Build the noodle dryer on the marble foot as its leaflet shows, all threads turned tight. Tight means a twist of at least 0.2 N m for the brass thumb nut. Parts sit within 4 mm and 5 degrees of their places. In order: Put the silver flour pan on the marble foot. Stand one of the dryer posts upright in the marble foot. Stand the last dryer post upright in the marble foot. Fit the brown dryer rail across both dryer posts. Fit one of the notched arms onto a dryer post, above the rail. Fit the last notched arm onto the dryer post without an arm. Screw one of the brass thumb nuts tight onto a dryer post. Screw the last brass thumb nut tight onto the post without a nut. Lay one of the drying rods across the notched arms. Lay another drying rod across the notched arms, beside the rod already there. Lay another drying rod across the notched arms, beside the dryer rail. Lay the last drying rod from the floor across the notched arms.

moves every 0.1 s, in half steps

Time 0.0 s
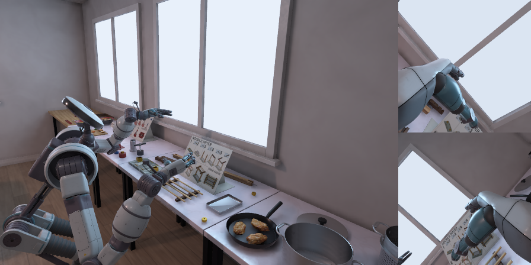C515 R474619563501499600598478499119t521486652i530630654m506630655e391724483 L441588706595509471470503405119t521513652i530370654m506370654e321666749

hold
Rt500498500i500503499m500501500
Rt500490496i500512494m500507496
Rt499481490i500520488m500512492
Rt501475483i500524482m500521485
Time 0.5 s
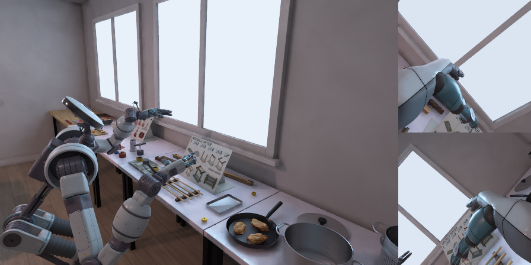C515 R474619563501499600598478499119t521473646i530643647m506639649e391724483 L441588706595509471470503405119t521513652i530370654m506370654e321666749

Rt501478482i500520481m500521483
Rt502487488m500514488
Rt498494494m500510491
Rt499498497
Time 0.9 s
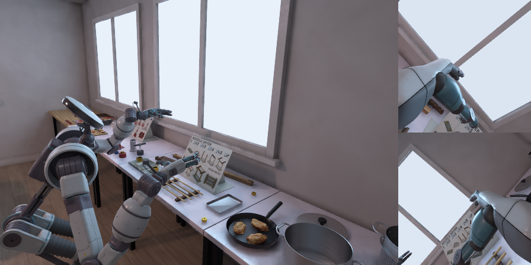C515 R474619563501499600598478499119t522456631i530659631m506658633e391724483 L441588706595509471470503405119t521513652i530370654m506370654e321666749

Ri500501499
R500498500 L500496500
R500490500e496484484 L500490500e517510490
R498480500e491468473 L498480498e528516481
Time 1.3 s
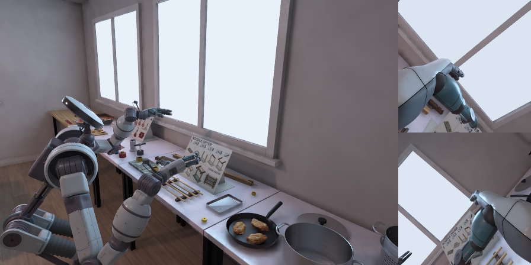C515 R474618563501499600598478499119t521456630i530660630m506660632e391723482 L441586706595508471470503405119t521513652i530370654m506370654e322667749

R498470498e489456471 L498472498e532510477
R498464498e492452477 L498464498e528498477
R500456500e494446477 L500456500e530488477
R500450500e498440476 L500448500e532482477
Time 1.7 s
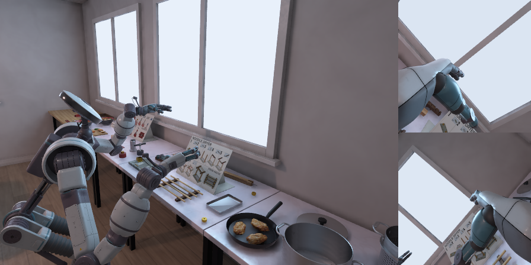C515 R474610563501499600598478499119t521456630i530660630m506660632e389713477 L440578706595509471470503405119t521513652i530370654m506370654e328667744

R500442500e504436476 L500442500e536476476
R500444500e502440480 L500444498e530472479
R500448500e500444484 L500448500e522470482
R500454500e497450488 L502454500e514470484
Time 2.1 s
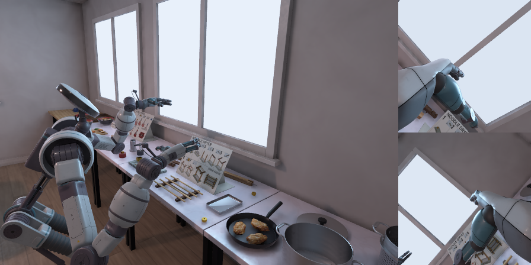C515 R474598563501499600598478499119t521456630i530660630m506660632e390700472 L440567705595508471470503405119t521513652i530370654m506370654e335661740

R500454500500500498500e497450490 L500456500500500498500e512470485
R500454500e497452490 L500454500e514470484
R500456500e497452492 L500454500e512470485
R500456500e497452492 L500454500e513466487
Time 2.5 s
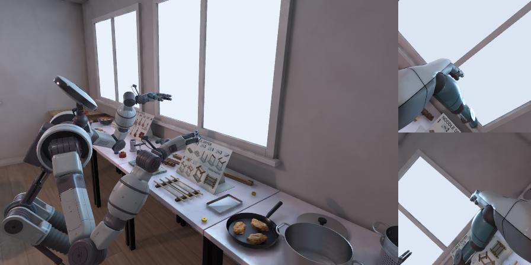C515 R474589563501499600597477499119t521456630i530660630m506660632e389690470 L440557705595508470470503405119t521513652i530370654m506370654e337654737

R500456500e497452492 L500456498e511466487
R500452500e499450492 L500454498e513464487
R500454498e497452494 L500454500e511466485
R500454498e497450492 L500452500e511464485
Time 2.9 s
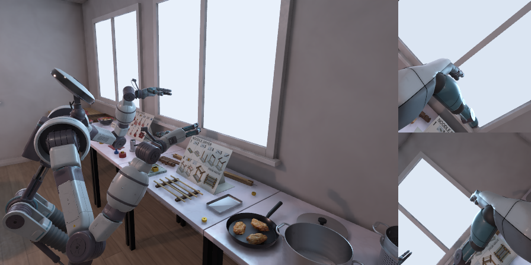C515 R474580563501499600597477499119t521456630i530660630m506660632e389679469 L440548705595508470470503405119t521513652i530370654m506370654e340647734

R500456500e493452495 L500456500e509466485
R500452500502500500500e495450494 L498452500e508464483
R498452500e495448494 L498452500e508462483
R498452500e495448492 L498450498502500500500e508462483
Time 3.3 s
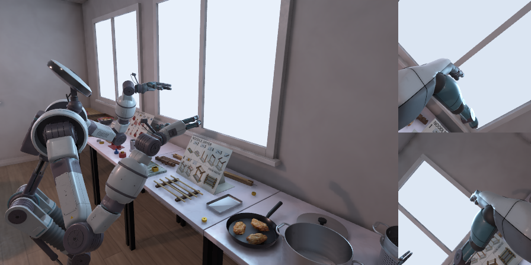C515 R473570563501498600597477499119t521456630i530660630m506660632e388669468 L440538705595508470470503405119t521513652i530370654m506370654e341640730

R498452500e495448494 L498452498e506462481
R500454500e494448497 L500454498e504464479
R500454500e493446495 L500452500e504462478
R500452498e491446495 L500454500e502462476
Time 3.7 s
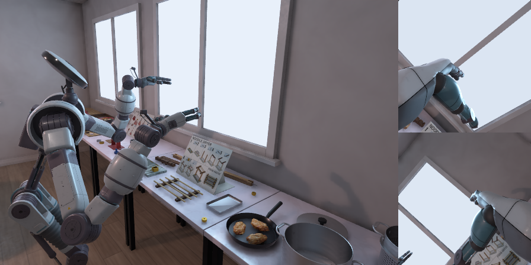C515 R473560563501498600597477499119t521456630i530660630m506660632e387658467 L439528705595508470470504405119t521513652i530370654m506370654e343632726

R500452498e491444493 L498454500e501462474
R500454498e489446493 L498454500e501464472
R500460500e487446493 L500458500e499466468
R500464500e485446493 L502464500e496470464
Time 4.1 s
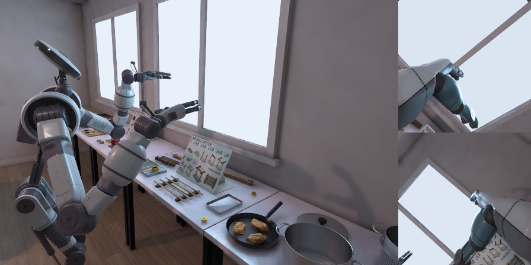C515 R473551563501498600597477499119t521456630i530660630m506660632e385647466 L439519705595507470470504405119t521513652i530370654m506370654e343624721

R502470500e481450494 L504472502e492474461
R502480502e481456492 L504482502e492484461
R504490502498500502500e487466487 L506494501498498502500e502494464
R504504502e492478485 L506506501e511506471
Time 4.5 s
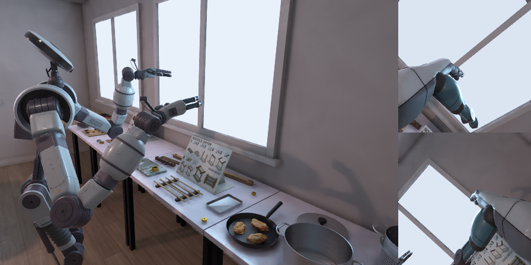C515 R474548563501498600598478499119t521456630i530660630m506660632e382638464 L440516706595508471470503404119t521513652i530370654m506370654e341621713

R504506502e497490488 L506506501e512508483
Re502496496 L502498500500500500500e510502495
L498492500e506496501
Le502496502
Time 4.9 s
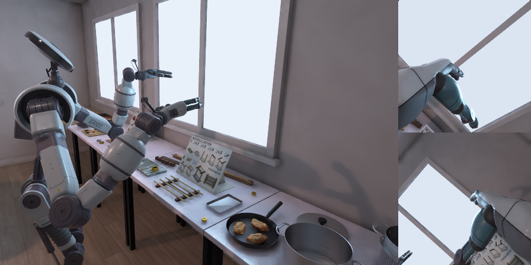C515 R474549564501499600598478499119t521456630i530660630m506660632e381637463 L441517706595509471470502404119t521513652i530370654m506370654e343622710

hold
hold
R509504493500500504500t500501501i500499501m500499501
R519514488499500508500t500505503i500496504m500496504
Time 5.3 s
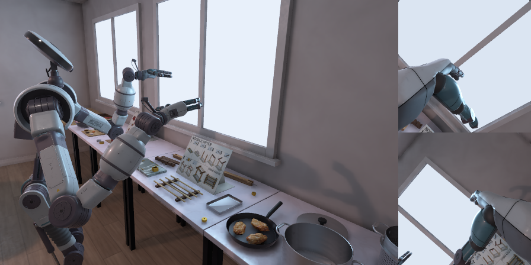C515 R475549563501499600598479499119t521456630i530659630m506660632e381637463 L441517706595509471471502404119t521513652i530370654m506370654e343622710

R534532480495502513500t500507508i500493508m500492508
R544548477491502515500t500510510i500490510m500490510
R556568476486506520500t500512510i500489510m500489510
R560582478482510520500t500512508i500488509m500489509
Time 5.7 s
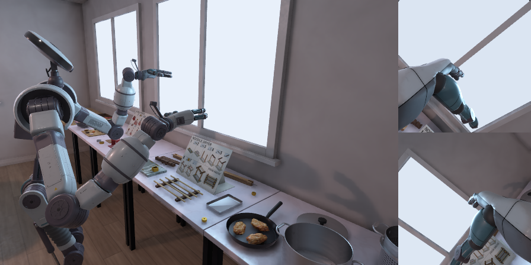C515 R485561558503506600600492497119t521468641i530648642m506648644e381634459 L441517706595509471471503404119t521513652i530370654m506370654e343622710

R561590484476512521500i500493505m500494504e504476478
R559592490472514521500i500493505m500493504
R558590496470516521500t500503501
R556590498468516521500t500502501
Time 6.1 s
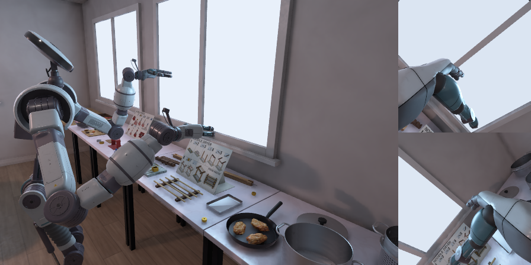C515 R497581556510525596599505488119t521476646i530640648m506640649e382629455 L441517706595509471471503404119t521513652i530370654m506370654e343622710

R554592500468516519500t500499500i500496501e530472495
R555594502468518519500t500504501i500491503m500495502e535480506
R553598509468518517500t500498499i500500499m500500501e538486516
R555594510468516517500t500502501i500501500m500499500e543488524
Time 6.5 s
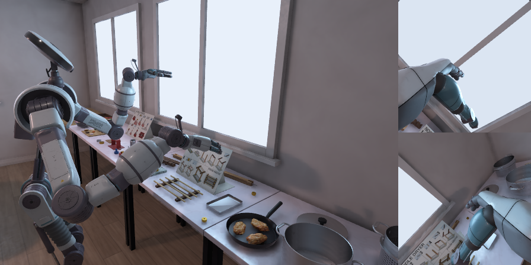C515 R508602557515547587596514475119t521477646i530635649m506638650e389625455 L441517706595509471471503404119t521513652i530370654m506370654e343622711

R554596515468516517500t500499500i500505498m500502499e546494535
R552598517468516517500e547498543
R552600519467518515500e548504551
R552598521467518515500e550506559
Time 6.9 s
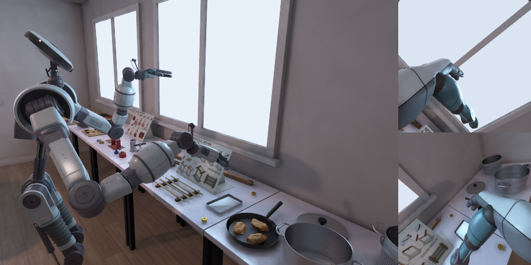C515 R520623559517567573590519461119t521477647i530639648m506639649e398624463 L441517706595508471471503404119t521513652i530370654m506370654e343622710

R551602525467518515500e551510569
R549600527467518515500e552510577
R547598529465518516500e551510583
R544596534465518516500e553504587
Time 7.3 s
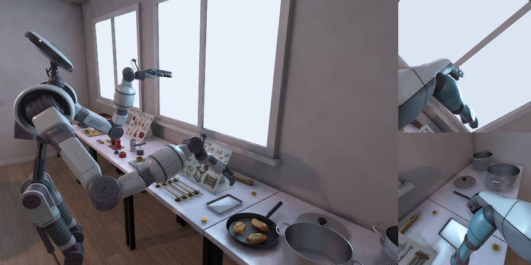C515 R529645563516583553582518446119t521477647i530639648m506639649e408626478 L441517706595509471471503404119t521513652i530370654m506370654e343622710

R540590538465518514500e560478574
R538586538465520514500e567454563
R536586539465522512500e571442567
R530590539467522511500e566448580
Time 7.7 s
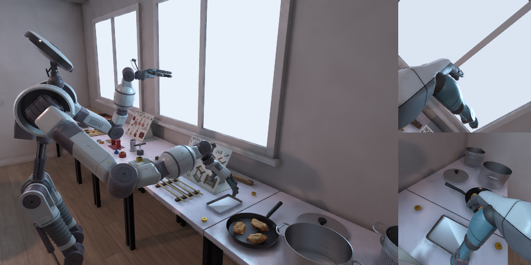C515 R536661569514593533574512433119t521477647i530639648m506639649e422619493 L441517706595509471471503404119t521513652i530370654m506370654e343622711

R526582538471520507500e557456587
R522570536474516505500e545464588
R515552529480512502500e531474571
R508534519488508501500e519484548
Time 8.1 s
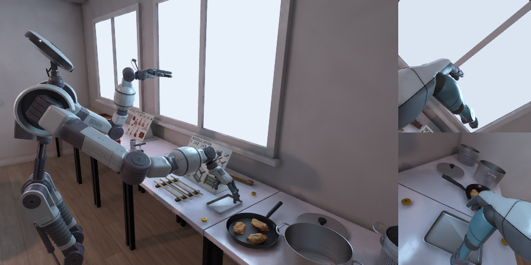C515 R541677575513598512564501423119t521477647i530639648m506639649e431611510 L441517706595509471471502404119t521513652i530370654m506370654e343622710

R503516508e510488521
R500504504498502498500e507488505
Re506486497
R498502500500500500500
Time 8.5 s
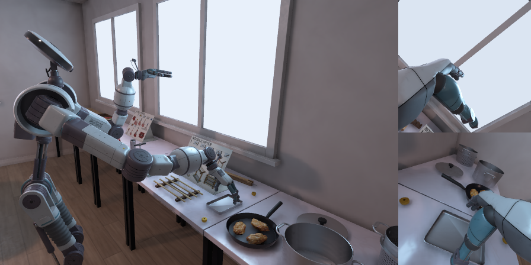C515 R541678576514598510563499422119t521477647i530639648m506639649e433609512 L441517705595509471471503404119t521513652i530370654m506370654e343622710

hold
hold
hold
hold
R498508502e504492500
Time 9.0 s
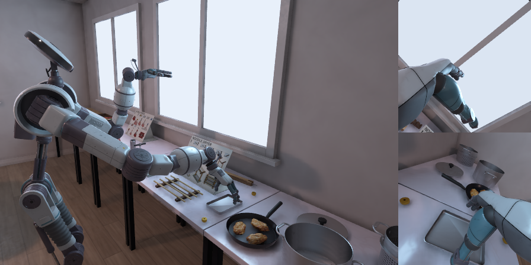C515 R541678576514598511563500422119t521477647i530639648m506639649e433608512 L441517706595508471471503404119t521513652i530370654m506370654e343622710

R496518504500498502500e506488499
R496534504e506490501
R498542504502498502500e507490505
R498544502e505490508
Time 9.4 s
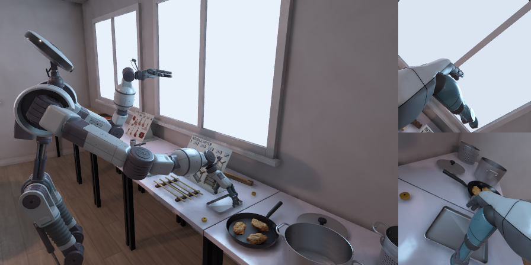C515 R541685577512599511564501423119t521477647i530639648m506639649e435606513 L441517706595509471471502404119t521513652i530370654m506370654e343622711

R500536500e501496510
R498528500e499504508
R498520500
hold
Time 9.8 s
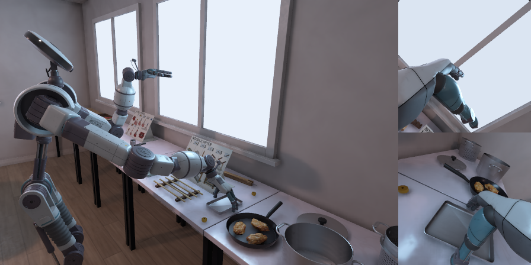C515 R540691577512599512564501423119t521477647i530639648m506639649e435606514 L441517706595509471471502404119t521513652i530370654m506370654e343622710

R502502500
hold
hold
hold
Rt501504502i500497502m500498502
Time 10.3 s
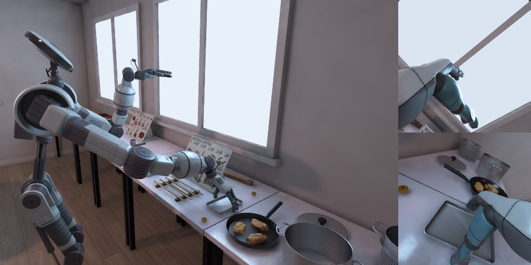C515 R540691577513599512564501423119t521477647i530639648m506639649e435606515 L441517706595508471471503404119t521513652i530370654m506370654e343622710

Rt501507504i500494504m500494504
Rt500510505i500491505m500491505
Rt500510505i500490505m500488504
Rt500509503i500489503m500486503
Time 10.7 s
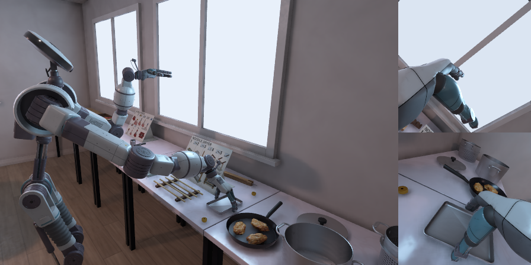C515 R541690576513599511564500423119t521486652i530629654m506635652e435606515 L441517706595508471471503404119t521513652i530370654m506370654e343622710

Rt500497498i500489502m500486502
Ri500495501
Ri500501500
Ri500503500
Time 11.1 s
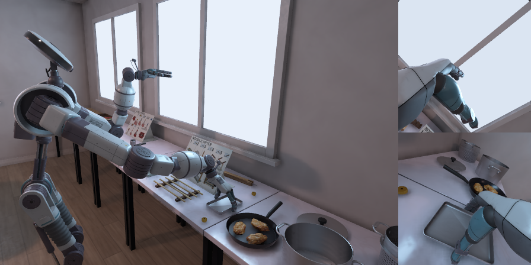C515 R541690576513599510564499423119t521482649i530625655m507630653e435606514 L441517706595508471471503404119t521513652i530370654m506370654e343622710

R498506504
hold
Rt500501501i500499500m499503500
Rt500519506i500491502m499500500
Rt500531508i500483503m499496501
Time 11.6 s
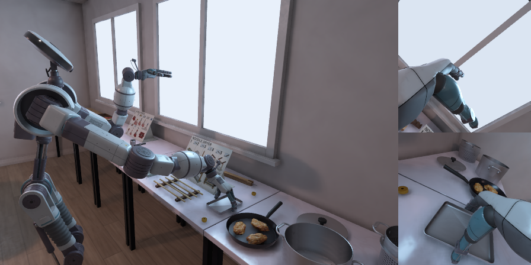C515 R541690577513599510564500423119t521485651i530625655m506631653e435606515 L441517706595508471471503404119t521513652i530370654m506370654e343622710

Rt501539507i499477504m500490502
Rm500489502
R500504500t502533505i499473504
R500500502t502530504i499470504
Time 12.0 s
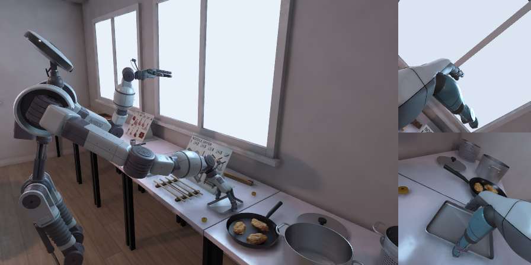C515 R541690577513599511564500423116t521493654i530628654m506630653e435606514 L441517706595508471471503404119t521513652i530370654m506370654e343622710

R500490502
R498472502
R496452502502504502500
R490438503502512502500
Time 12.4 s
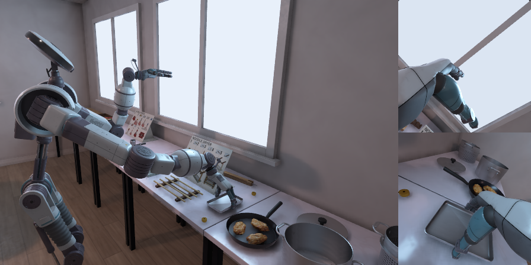C515 R540685577513599512563501423116t521490653i530625654m506627654e435604512 L441517706595508471471503404119t521513652i530370654m506370654e343622711

R481436508500520502500
R473438511500530502500
R466442518500536502500e516470518
R456448525500538502500e521458524
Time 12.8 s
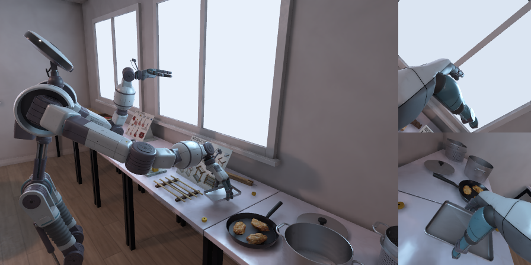C515 R535672579514598510548502412116t521490653i530625654m506627654e437600513 L441517706595508471471503404119t521513652i530370654m506370654e343622711

R447454530498540502500e523452530
R437458535498540504500e522452534
R430464541498540504500e518456538
R426466546498540504500e516460541
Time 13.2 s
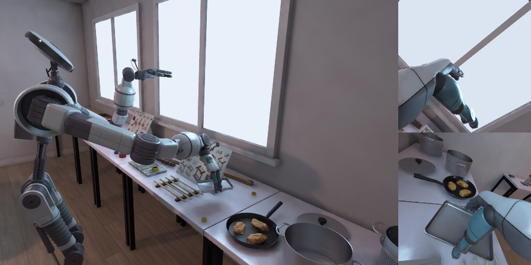C515 R524664585516598506521503402116t521490653i530625654m506627654e442590518 L441517706595508471471503404119t521513652i530370654m506370654e343622711

R421468552498542504500e517456547
R413474557498542504500e517452550
R410474562498540504500e513448553
R406476564498540504500e512448557
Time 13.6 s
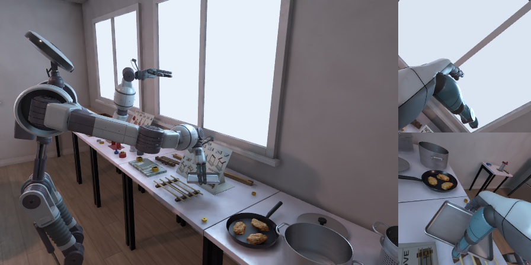C515 R507658596517599501493503400116t521490653i530625654m506627654e445581527 L441517706595508471471503404119t521513652i530370654m506370654e343622711

R404480564498540504500e510448559
R402484566498540504500e509450563
R404486568498540504500e505448566
R403488570498538504500e501446568
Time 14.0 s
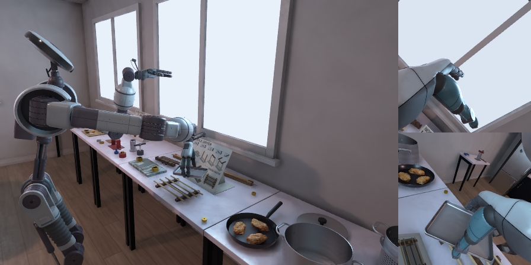C515 R487654609516599496465502406116t521490653i530625654m506627654e446571539 L441517706595508471471503404119t521513652i530370654m506370654e343622711

R403490572498538504500e497446571
R403492572500540504500e493444573
R403494572500540504500e490444575
R405496572500540504500t502532504i498472503m500495500e489460569
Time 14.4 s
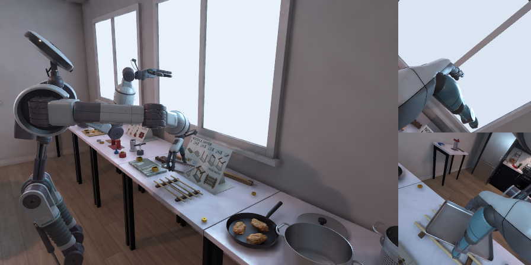C515 R468653623514599492441502419116t521490653i530625654m506627654e445560553 L441516706595508471471503404119t521513652i530370654m506370654e343622710

R409500572498540504500e490492557
R413504569498540502500e491516545
R418504567500542502500e490522537
R424504564500542502500e489520533
